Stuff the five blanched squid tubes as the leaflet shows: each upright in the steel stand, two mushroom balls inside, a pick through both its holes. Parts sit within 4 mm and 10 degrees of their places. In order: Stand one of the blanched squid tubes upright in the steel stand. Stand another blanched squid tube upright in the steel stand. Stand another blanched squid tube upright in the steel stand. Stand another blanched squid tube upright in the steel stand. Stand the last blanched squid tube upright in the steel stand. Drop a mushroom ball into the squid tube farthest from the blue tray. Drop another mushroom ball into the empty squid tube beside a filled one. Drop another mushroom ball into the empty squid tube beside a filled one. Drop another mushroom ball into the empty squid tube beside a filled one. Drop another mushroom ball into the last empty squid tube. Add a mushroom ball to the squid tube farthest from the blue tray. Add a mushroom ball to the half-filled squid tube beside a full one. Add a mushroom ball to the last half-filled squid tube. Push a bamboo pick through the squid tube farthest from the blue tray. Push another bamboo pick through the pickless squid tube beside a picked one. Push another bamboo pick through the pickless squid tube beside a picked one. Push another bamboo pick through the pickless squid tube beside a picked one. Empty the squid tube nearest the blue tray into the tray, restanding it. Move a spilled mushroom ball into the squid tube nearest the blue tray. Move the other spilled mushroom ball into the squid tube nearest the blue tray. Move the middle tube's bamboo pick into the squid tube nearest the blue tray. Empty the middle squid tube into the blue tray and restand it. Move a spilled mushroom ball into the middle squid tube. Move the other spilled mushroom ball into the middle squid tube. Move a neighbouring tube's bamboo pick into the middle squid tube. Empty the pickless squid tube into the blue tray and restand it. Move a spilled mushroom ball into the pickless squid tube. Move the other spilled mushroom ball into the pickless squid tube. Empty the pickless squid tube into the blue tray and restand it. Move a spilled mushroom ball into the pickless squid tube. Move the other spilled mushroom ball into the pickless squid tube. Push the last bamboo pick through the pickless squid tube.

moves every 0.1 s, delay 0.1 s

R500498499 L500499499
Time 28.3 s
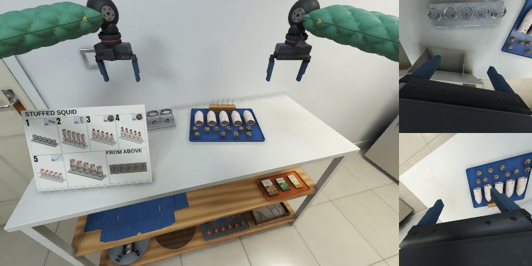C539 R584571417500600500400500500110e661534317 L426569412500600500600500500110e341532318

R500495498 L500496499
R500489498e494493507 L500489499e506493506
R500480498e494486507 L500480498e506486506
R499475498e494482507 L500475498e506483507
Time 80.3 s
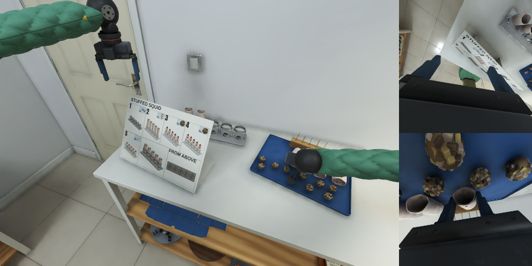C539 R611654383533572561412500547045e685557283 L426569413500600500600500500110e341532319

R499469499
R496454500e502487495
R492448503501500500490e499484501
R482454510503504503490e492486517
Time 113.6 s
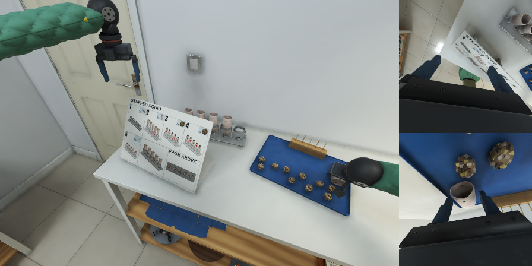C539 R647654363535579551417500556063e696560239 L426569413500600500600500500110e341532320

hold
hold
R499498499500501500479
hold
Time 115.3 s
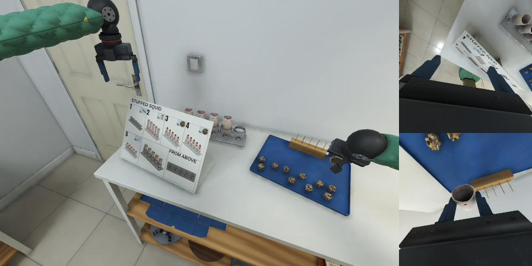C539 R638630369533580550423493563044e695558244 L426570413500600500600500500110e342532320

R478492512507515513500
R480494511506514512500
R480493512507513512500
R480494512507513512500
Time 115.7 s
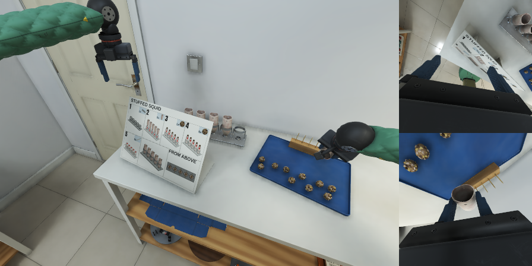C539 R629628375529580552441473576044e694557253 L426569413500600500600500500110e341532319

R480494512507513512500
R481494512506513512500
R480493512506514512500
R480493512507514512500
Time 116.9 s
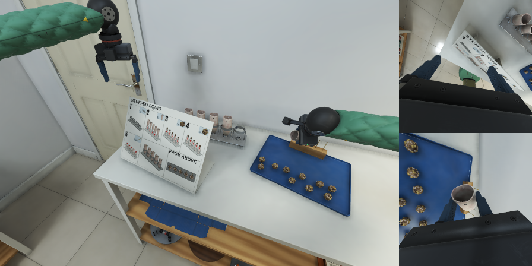C539 R605622392520578560516438576044e688557276 L426570413500600500600500500110e341532319

R481493512507514512500
R481493512506513512500
R481492512507514512500
R481493512507513511500e487504526
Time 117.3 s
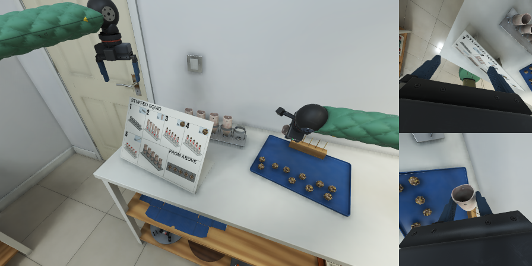C539 R597620398518575563542436564044e684558284 L426569413500600500600500500110e341532319

R481493512507514512500e487502526
R481493513506514512500e487503526
R481493512506514512500
R480492512507513512500
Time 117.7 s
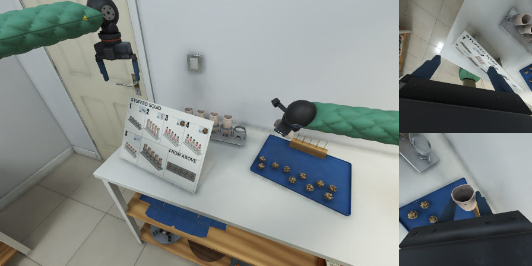C539 R589617403518573566565440548044e680558292 L426569413500600500600500500110e342532319

R481493512507513512500
R482494512507514512500
R482493512506514512500
R481493512506513512500
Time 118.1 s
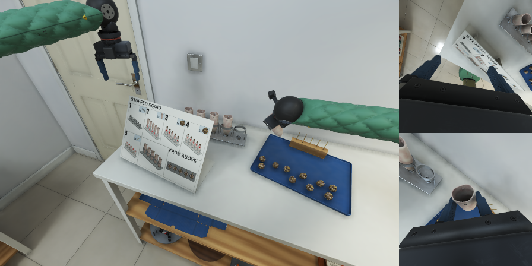C539 R582614409519569569582450527044e676561300 L426568412500600500600500500110e342531319

R482493512507513512500
R482493512507514512500
R482494511507514512500
R481493512507514512500
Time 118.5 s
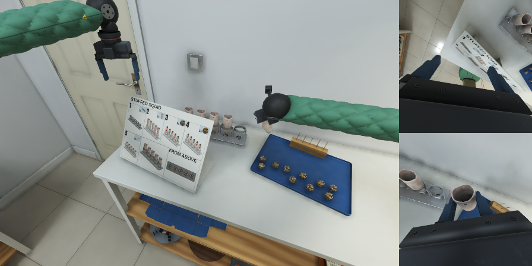C539 R574612414521567571593464506044e670565308 L426568412500600500600500500110e342531319

R482494512506513512500e481509522
R482492512507513512500e480508522
R481492512507514512500
R477493515506514512500
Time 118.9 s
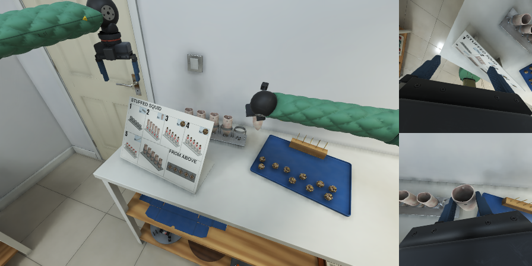C539 R566611420524564573597482484044e663569316 L426569412500600500600500500110e342532318

R472492519506512511500
R475502517504508507500
R480512512502504503500
R490512506501501501500
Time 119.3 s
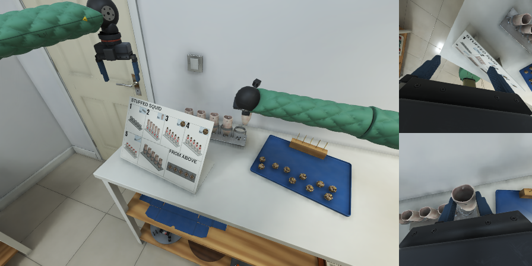C539 R556610427527562574594499467044e653574326 L426569412500600500600500500110e342532318

R498509500
R501506498
R501503498e495501504
R501502499
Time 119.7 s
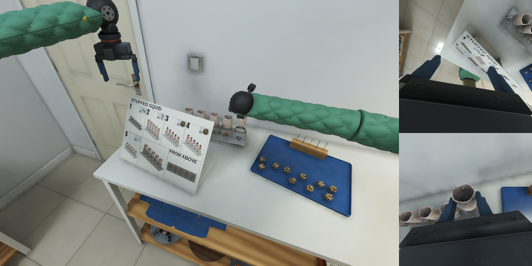C539 R554615429527562574594500466044e650577328 L426569412500600500600500500110e342532318

R501502499
hold
hold
R500498499
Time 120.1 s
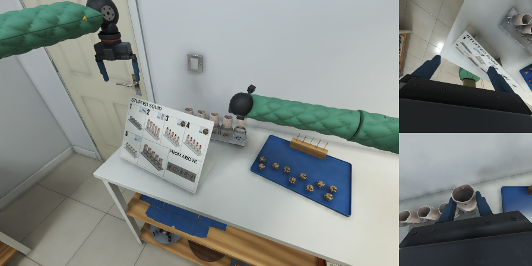C539 R554616429527562574594500466044e650577328 L426569412500600500600500500110e342532318

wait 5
R502499498
hold
hold
hold
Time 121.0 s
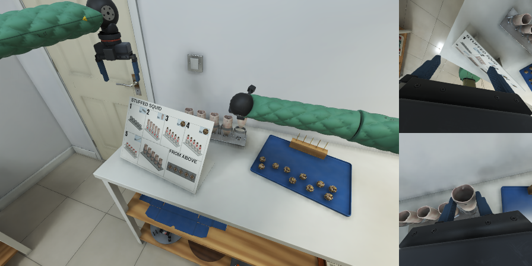C539 R554616429527562574594500466044e651577328 L426569412500600500600500500110e342532318

R501502499
R501506499
R501510499
R501511498
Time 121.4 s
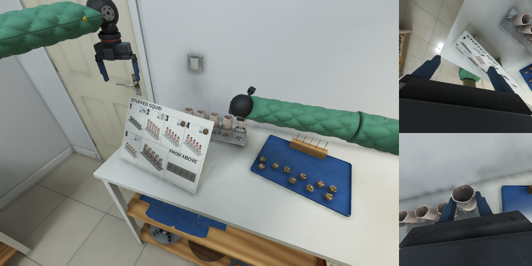C539 R554618429527562574594500466044e651578328 L426569412500600500600500500110e342532318

R501513498
R501513499
R500513499
R500513499
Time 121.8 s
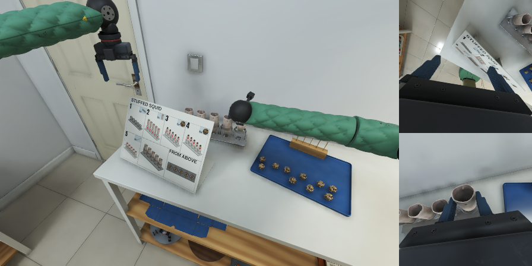C539 R554624429527562574594500466044e650581327 L426569412500600500600500500110e342532318

R501512499
R501510499
R501506498e494503504
hold
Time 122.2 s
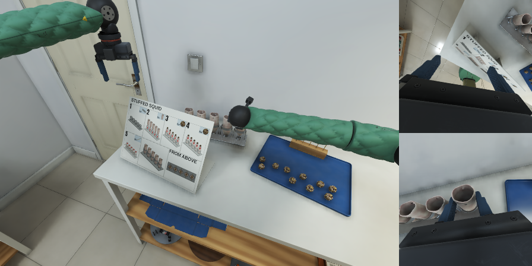C539 R554629429527562574594500466044e650583327 L426569412500600500600500500110e342532318

hold
R501502499
R501506499
R501508499
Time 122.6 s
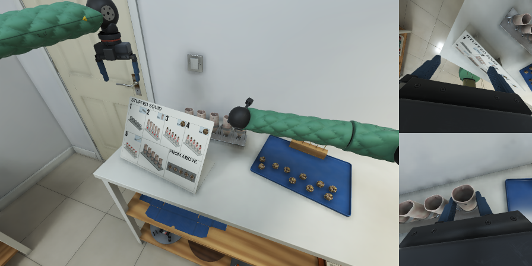C539 R554630429527562574594500466044e650583327 L426569412500600500600500500110e342532318

R500507499
R500504499
R500501499500501500513
hold
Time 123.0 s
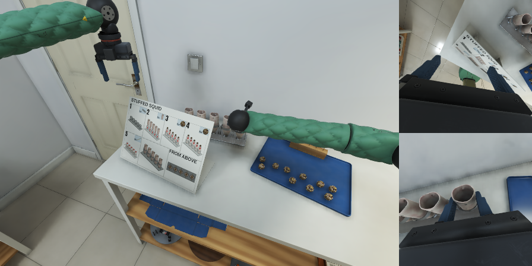C539 R554634429527562574594500466044e649585327 L426569412500600500600500500110e342532318

hold
hold
R501497498
R498488491
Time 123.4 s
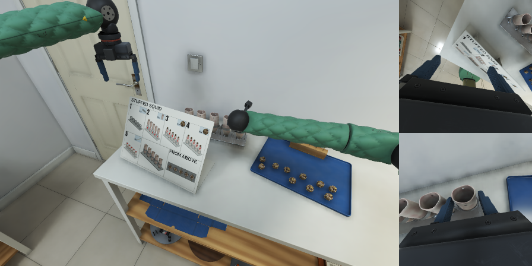C539 R554634429528562573594500465057e649585327 L426569412500600500600500500110e342532318

R496478482
R499471471e508490496
R506473463499499500497e516488489
R520484458495497500500e526488478
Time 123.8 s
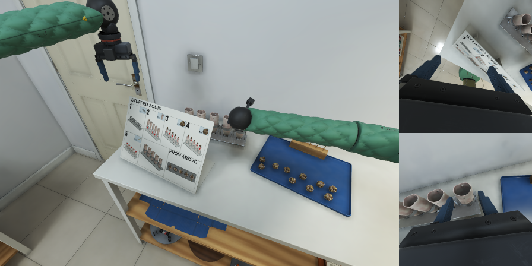C539 R553625420527562574594500465057e651582326 L426569412500600500600500500110e342532318

R533500458490495501500
R539508459486493502500
R540510459484492502500
R540509458484491502496
